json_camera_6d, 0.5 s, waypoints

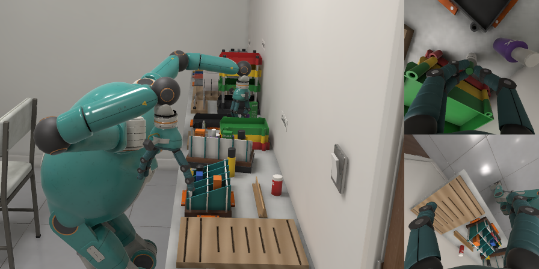R -93 116 1301, -2 95 33, -87 -18 47, 126, tips 0 -75 145, 12 74 146, -12 74 146. L 178 -77 2344, -4 95 31, 82 -15 55, 6, tips 0 11 145, 12 -12 146, -12 -12 147. Base. Camera 754, 2 -94 -33
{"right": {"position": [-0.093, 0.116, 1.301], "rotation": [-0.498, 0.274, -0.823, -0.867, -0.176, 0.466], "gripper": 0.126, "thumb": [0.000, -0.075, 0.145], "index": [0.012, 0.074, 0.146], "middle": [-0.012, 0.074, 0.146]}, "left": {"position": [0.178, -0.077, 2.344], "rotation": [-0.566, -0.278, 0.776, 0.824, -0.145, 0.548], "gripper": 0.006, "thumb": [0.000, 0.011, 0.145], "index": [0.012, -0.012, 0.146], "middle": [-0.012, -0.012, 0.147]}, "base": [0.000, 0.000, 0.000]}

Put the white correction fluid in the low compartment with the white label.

{"right": {"position": [-0.093, 0.116, 1.301], "rotation": [-0.498, 0.274, -0.823, -0.867, -0.176, 0.466], "gripper": 0.126, "thumb": [0.000, -0.075, 0.145], "index": [0.012, 0.074, 0.146], "middle": [-0.012, 0.074, 0.146]}, "left": {"position": [0.179, -0.089, 2.339], "rotation": [-0.566, -0.278, 0.776, 0.824, -0.145, 0.548], "gripper": 0.000, "thumb": [0.000, 0.004, 0.143], "index": [0.012, -0.007, 0.144], "middle": [-0.012, -0.006, 0.144]}, "base": [0.000, 0.000, 0.000]}
